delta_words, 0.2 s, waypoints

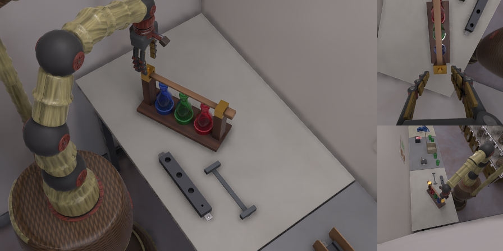R -123 1481 1085, 1 100 1, -51 1 -86, 62. Base. Camera 1756, 1 87 49, 100 -1 0

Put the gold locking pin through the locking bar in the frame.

R right 1 up 41 tipaway 0 open 13 B500500500
